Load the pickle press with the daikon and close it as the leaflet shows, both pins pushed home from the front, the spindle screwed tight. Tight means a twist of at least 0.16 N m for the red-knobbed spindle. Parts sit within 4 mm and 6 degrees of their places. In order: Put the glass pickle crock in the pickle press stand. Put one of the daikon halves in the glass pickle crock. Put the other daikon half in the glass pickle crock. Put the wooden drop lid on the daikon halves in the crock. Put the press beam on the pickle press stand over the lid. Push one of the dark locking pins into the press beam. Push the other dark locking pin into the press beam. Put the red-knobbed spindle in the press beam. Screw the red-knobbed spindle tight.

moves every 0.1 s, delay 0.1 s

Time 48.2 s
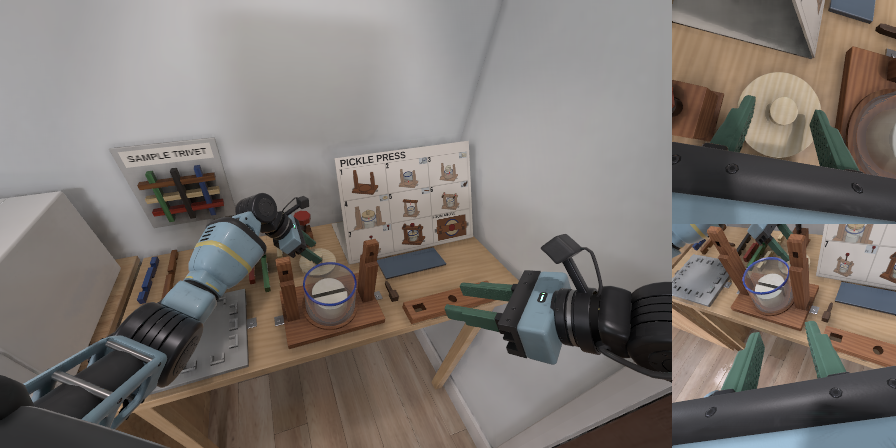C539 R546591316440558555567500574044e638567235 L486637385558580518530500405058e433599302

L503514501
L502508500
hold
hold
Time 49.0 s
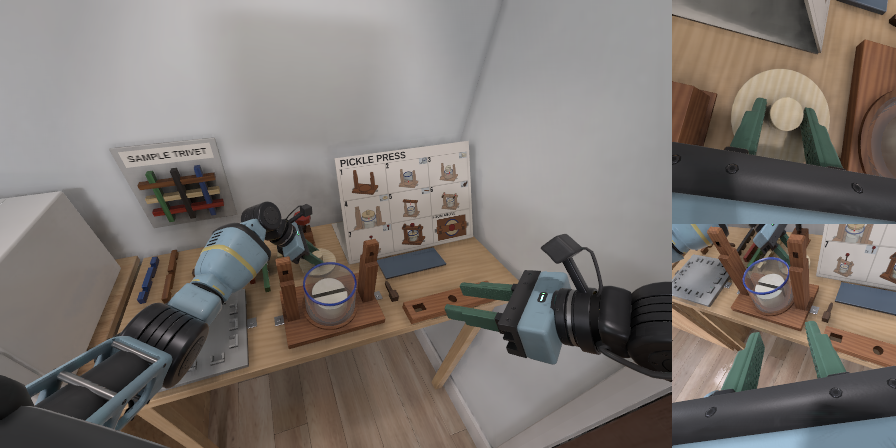C539 R546591316440558555567500574044e638567235 L487642385558580518530500405030e435599301

hold
hold
L500498500
L500487500500500500490
L500475500
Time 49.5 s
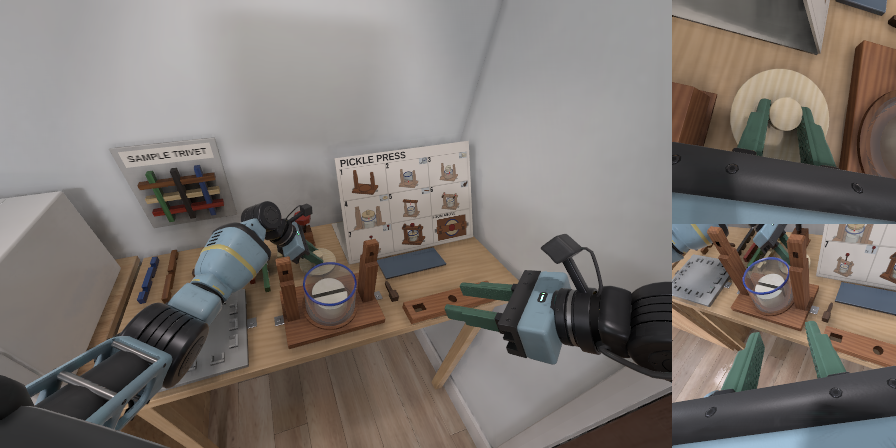C539 R546591316440558555567500574044e638567235 L487641385558580518530500405028e435599301

L500471500
L500475500
L500485500
hold
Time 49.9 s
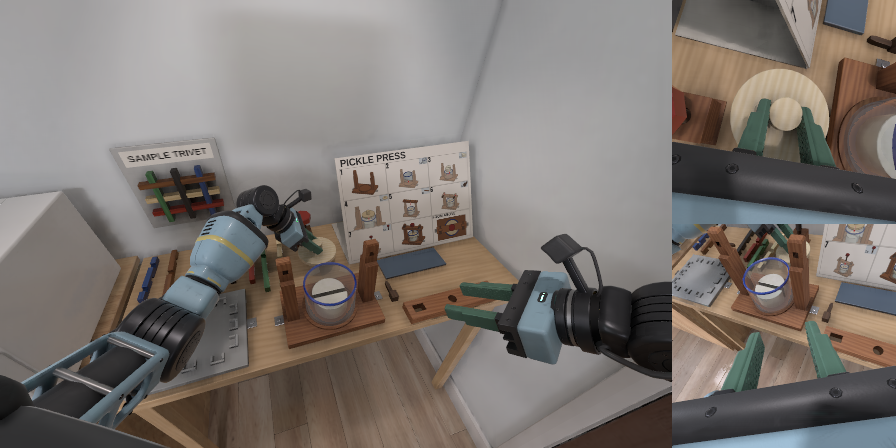C539 R546591316439558555567500574044e638567235 L487630386557580518530500405028e434598303

hold
hold
L499487496
L498472491e490500499
L497459487e488498500
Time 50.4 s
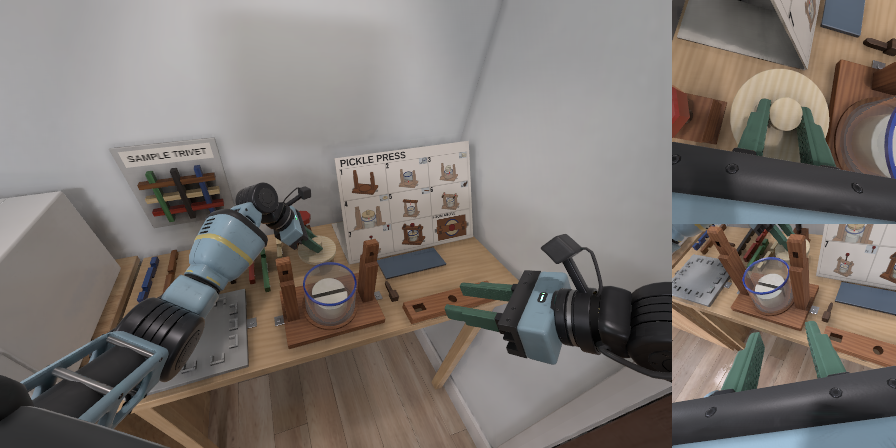C539 R546591316440558555567500574044e638567235 L487627385558580518530500405028e433598303

L497452483e490496502
L496449483
L497450483
L497459485499505500500
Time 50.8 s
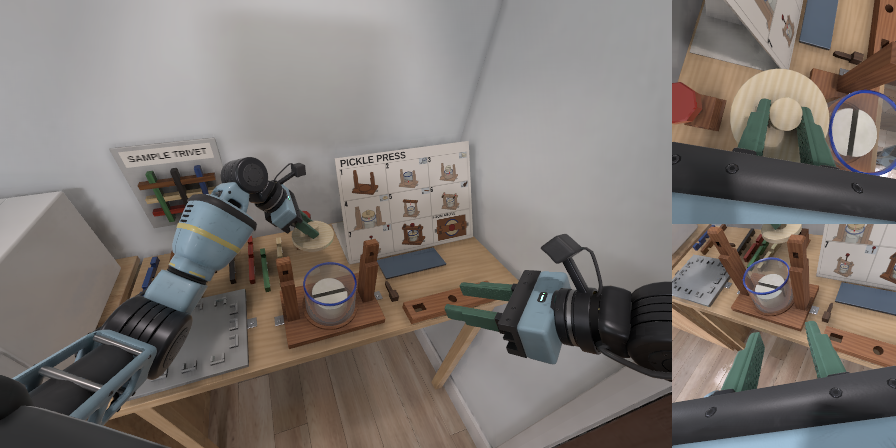C539 R546591316439558555567500574044e638567235 L485607378557580519530500405028e428596303

L498467488499511500500
L499475489500520499500e494478514
L499478489500526499500e487469516
L498481489500528500500e486463517
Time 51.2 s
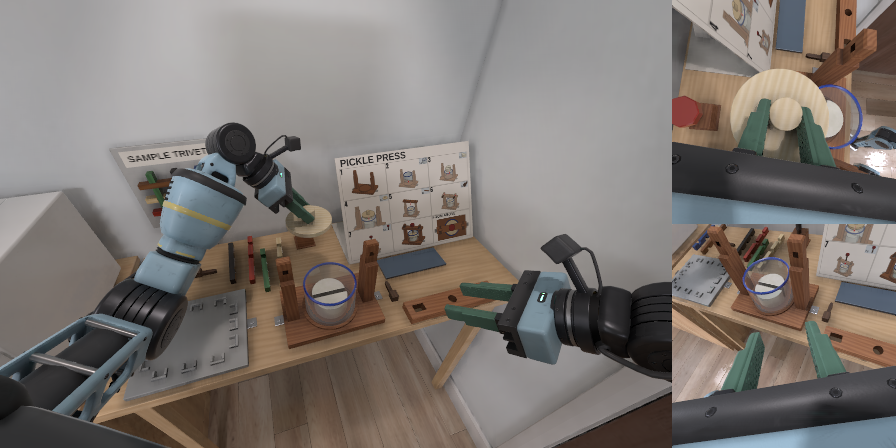C539 R546591316439558555567500574044e638567235 L484592372560580508513500401028e426589308

L498480490500529500500e490460516
L497481489500529499500e495460515
L497480489500529499500e500460513
L497481488500529500500e505460512
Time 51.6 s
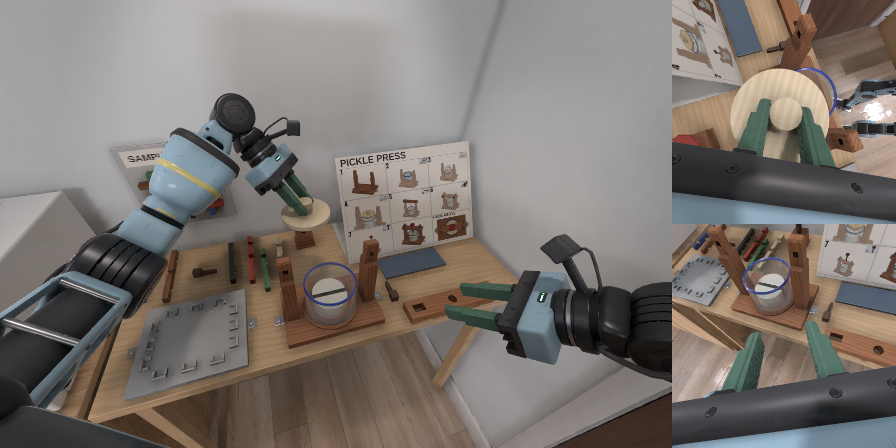C539 R546591316440558555567500574044e638567235 L484584367557580482470500405028e422573314

L497483487500528500500e509463510
L498483488500526500500e512466507
L498485488500524500500e511468505
L498488488500523500500e509467503
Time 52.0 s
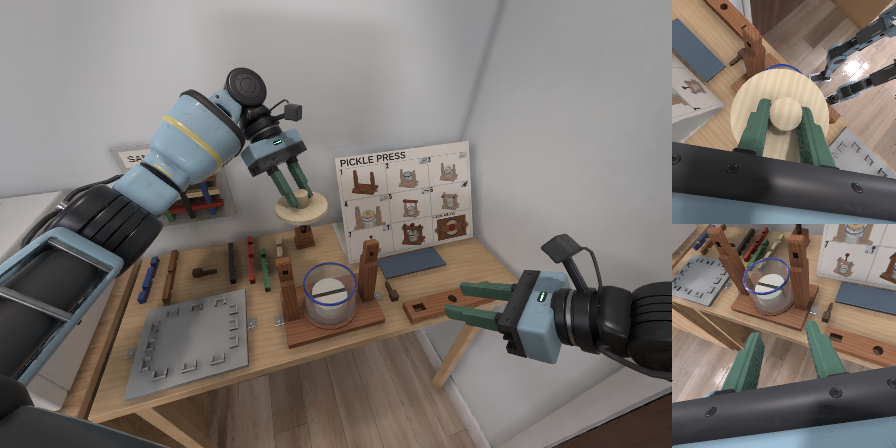C539 R546591316440558555567500574044e638567235 L483576362545580459433500426028e425556319

L499488489501522500500e509465501
L499489489501521500500e510464500
L499491488500521500500e511465498
L500491488500521500500e515466496
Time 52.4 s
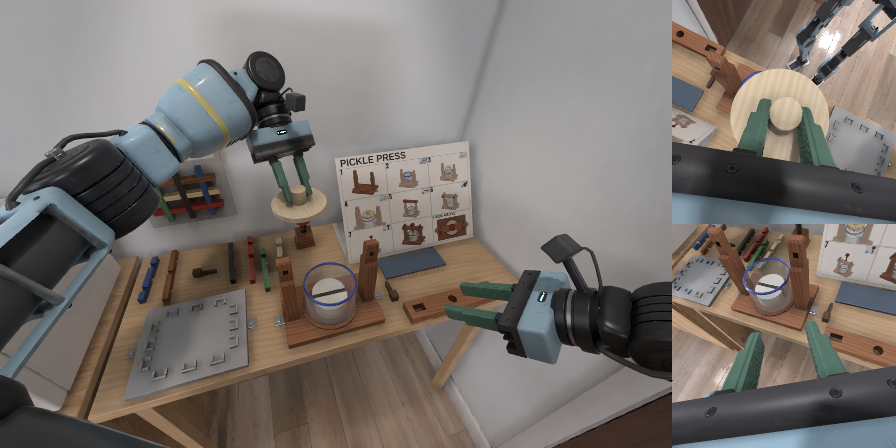C539 R546591316440558555567500574044e638567235 L482571356528580447411500454028e429541320

L500492488501521500500e517467496
L500492486501523500500e518466493
L500494484500526500500e522469492
L501493484500528501500e525471489
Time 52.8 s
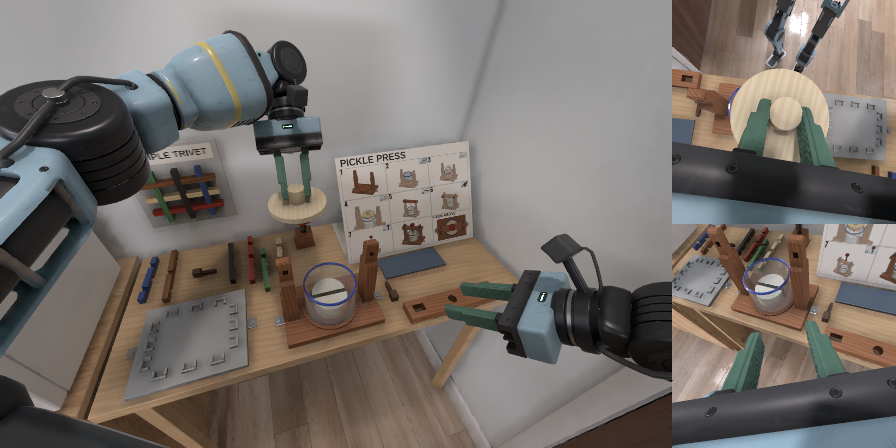C539 R546591316440558555567500574044e638567235 L482568350509580440401500485028e436526317

L501495483501528501500e520474490
L502496483500529500500e515480490
L502499483500529500500e512486493
L503498484500529501500e509488493
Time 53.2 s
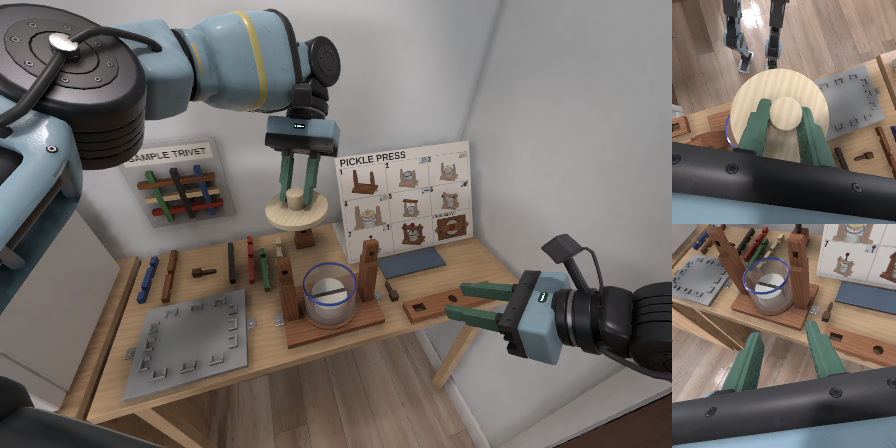C539 R546591316439558555567500574044e638566235 L483565342480580443406500533028e446513312

L503500484500529501500e507489494
L504503484500529500500e505488493
L505501485500529500500
L505505486500529500500
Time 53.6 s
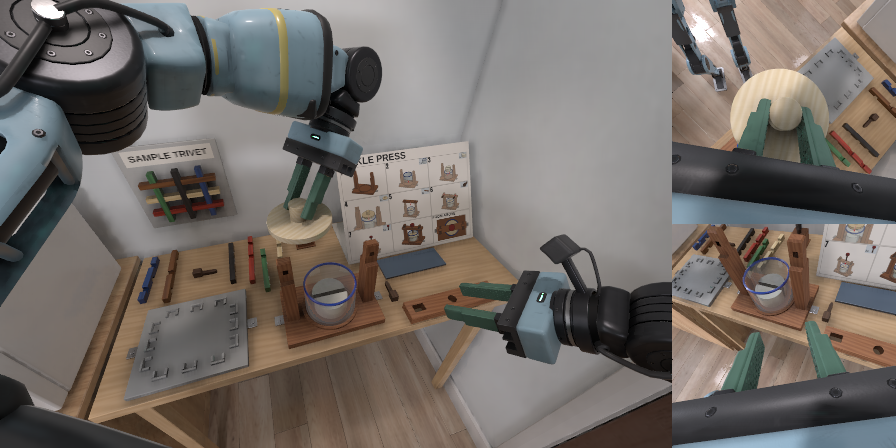C539 R546591317439558555567500574044e638567235 L484566336460580455426500567028e448510310

L506506488500529500500
L506509490500529500500e505493495
L507512493501528500500e508493495
L507515497501528500500e506497497
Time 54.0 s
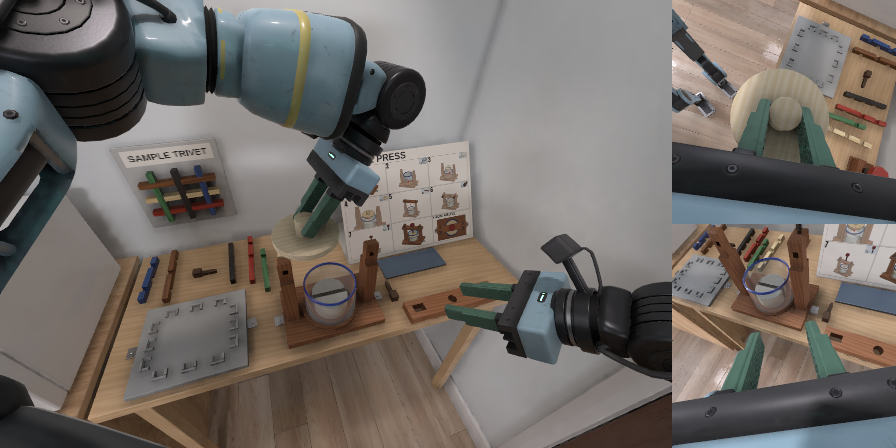C539 R546591316439558555567500574044e638567235 L486569330444580477463500593028e451506308

L506517500500529500500e504501500
L505519504500529500500e502501500
L505517507500528500500
L504519509500528500500
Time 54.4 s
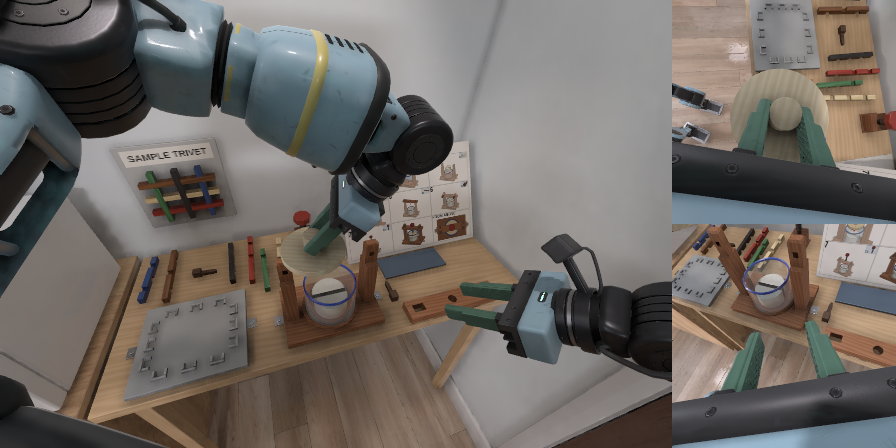C539 R546591316440558555567500574044e638567235 L489576330440580504506500600028e452505307

L504518511501529500500
L504518512500529500500e494501502
L504518512500529500500e493501502
L505517512501529500500e490502503
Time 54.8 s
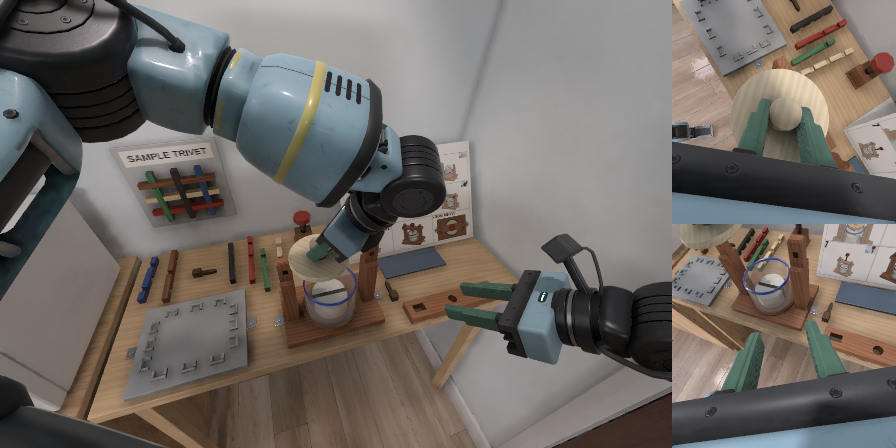C539 R546591316440558555567500574044e638567235 L491584335447580529549500587028e451507309

L505518511500528500500e489504504
L504519512500523500500e491505504
L504524513500517500500
L504532517500510500500
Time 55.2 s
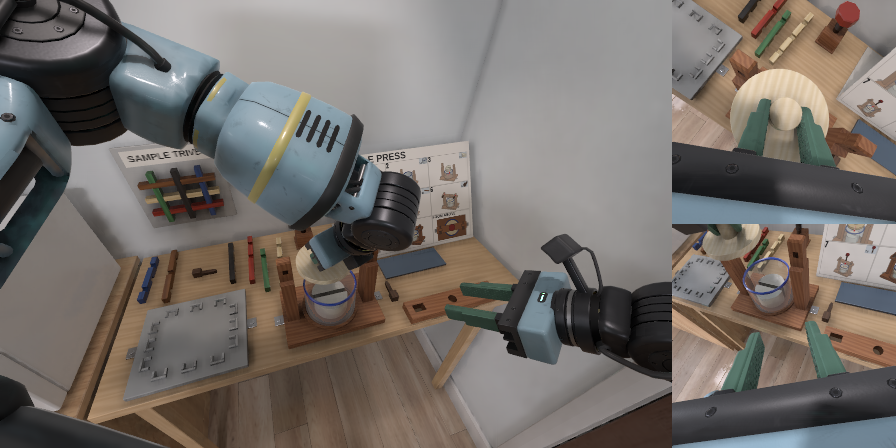C539 R546591316440558555567500574044e638567235 L493593340463580548580500560028e447508310

L505541520
L504540518
L503529513e503528509
L501516507e498522507
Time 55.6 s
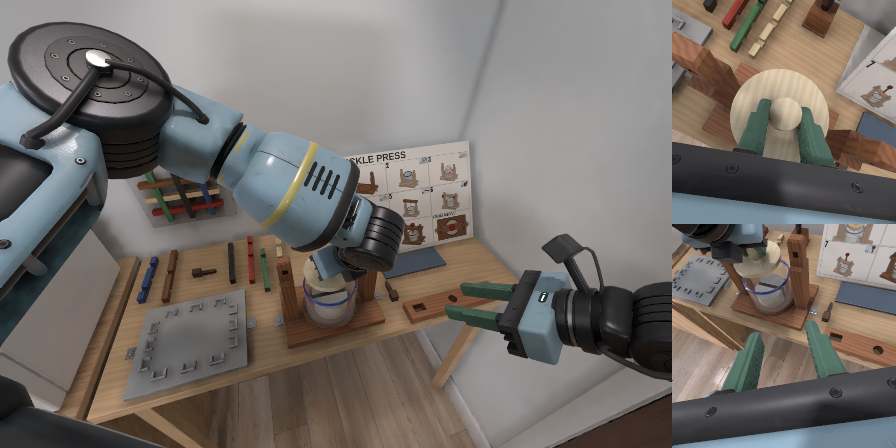C539 R546591316440558555567500574044e638567235 L495608347468580550585501553028e450519314

hold
L500501500
hold
hold
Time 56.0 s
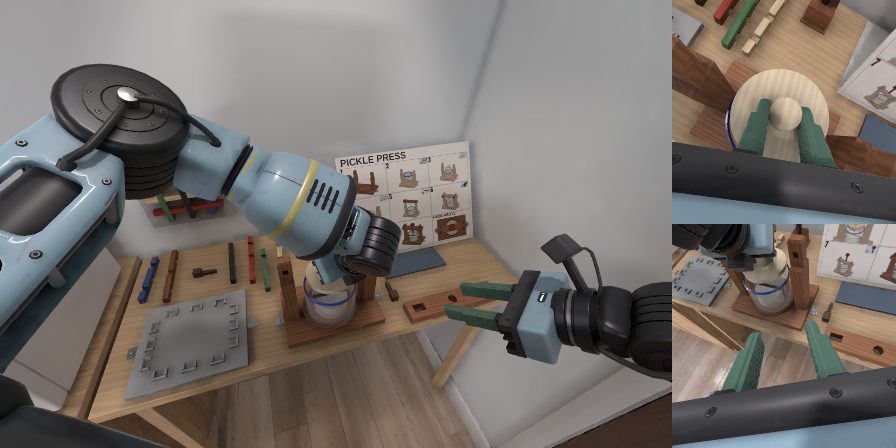C539 R546591316440558555567500574044e638567235 L495613350468580551585500553028e449525316

L500503498500501500500
L499508496
L499511496500501500500
L500511497500501500500
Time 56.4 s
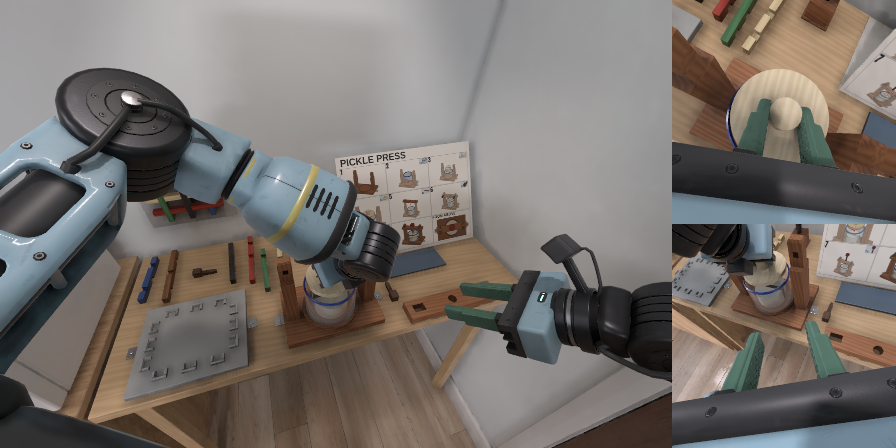C539 R546591316440558555567500574044e638567235 L495615349469580551585500552028e449526317

L500513499e499512503
L500515500e498518504
L499517500e498519504
L500518501
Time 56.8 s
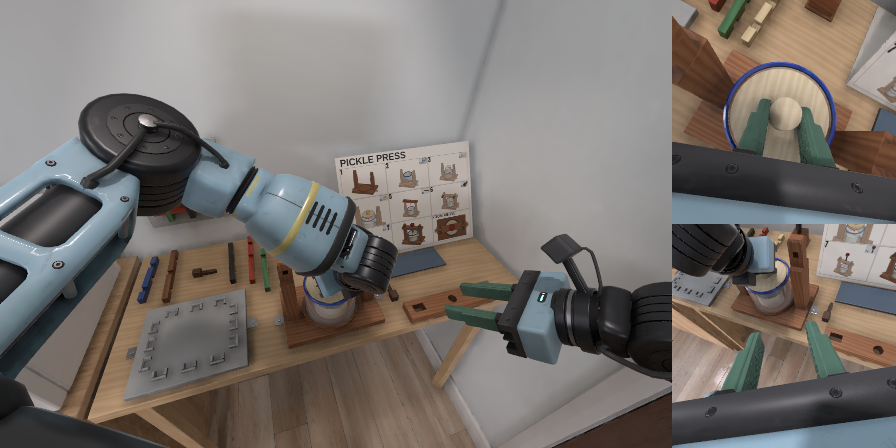C539 R546591316440558555567500574044e638567235 L495621348469580551586500552028e449532318

L500516500
L501511500
L500506500
hold
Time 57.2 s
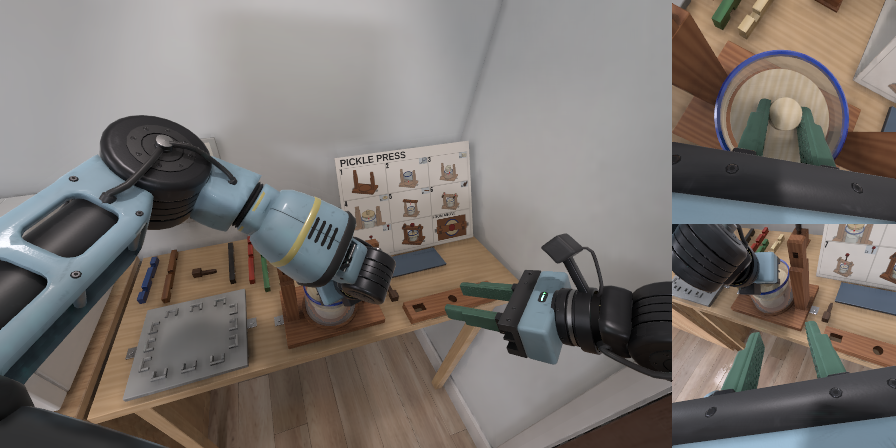C539 R546591316440558555567500574044e638567235 L495627348469580551586500552028e450537319

hold
L500501500500500500516
hold
hold
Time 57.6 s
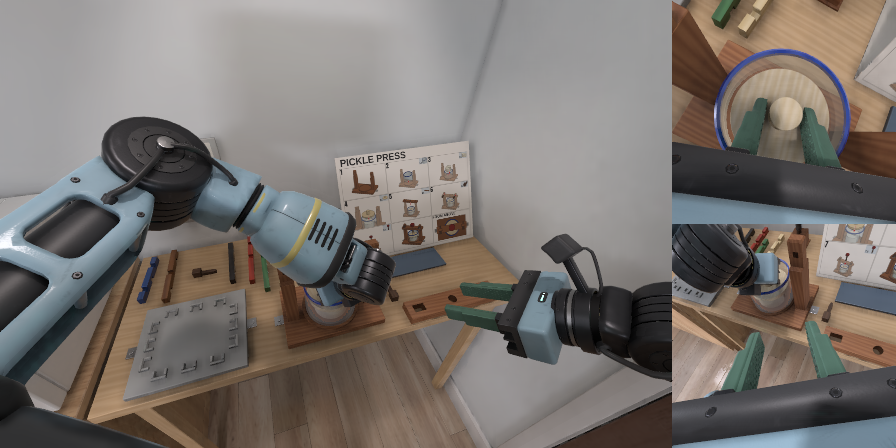C539 R546591316440558555567500574044e638567235 L495628348469580551586500552042e450537319

hold
R501502502498502500500 L501495499
R505507506494508499500 L502483496
R509512511490515498500 L502471493500502500500
